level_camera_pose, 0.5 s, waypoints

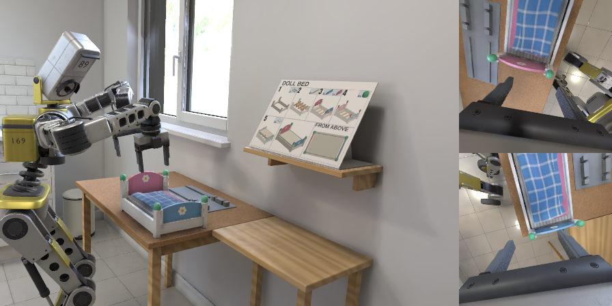R -250 290 1291, 7 98 19, 79 -17 59, 87. L -401 290 1539, 12 99 12, -79 16 -59, 87. Base. Camera 547, 1 18 98, 100 -6 0
R437573573507598519579483559087 L400572635512599512421516441087 B500500500

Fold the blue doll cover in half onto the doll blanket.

R433566555506598517579485559103 L384566648511599510421515441103
